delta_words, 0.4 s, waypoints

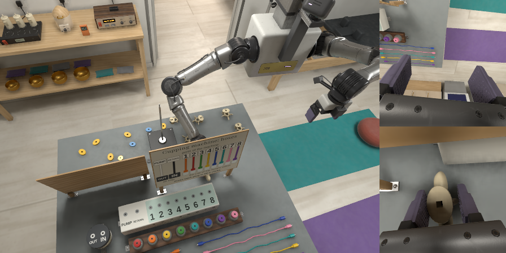R 155 1211 491, 28 71 -65, -92 0 -39, 46. L 541 698 520, 0 100 0, 98 0 18, 94. Base. Camera 1258, 5 84 54, 100 -5 0

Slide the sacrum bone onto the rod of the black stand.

R left 1 up 4 away 6 tipaway 0 close 4 B500500500
